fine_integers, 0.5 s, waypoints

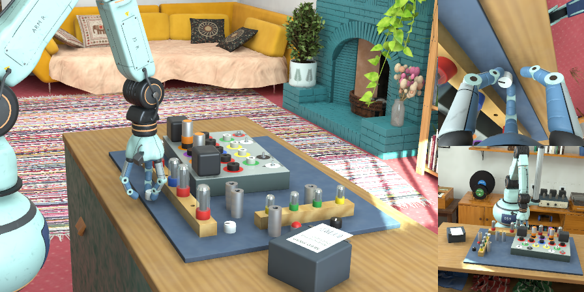R 353 109 34, 1 0 -100, -56 83 0, 31, tips 0 -22 149, 23 14 146, -18 11 148. Base. Camera -61 -1370 646, 36 88 -31, 93 -37 1
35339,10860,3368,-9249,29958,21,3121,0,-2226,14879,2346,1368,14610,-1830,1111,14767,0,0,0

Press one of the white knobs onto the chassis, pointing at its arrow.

35330,10861,3094,-9249,29958,21,1576,0,-1704,14712,2383,1376,14621,-1183,266,14400,-11,21,-5
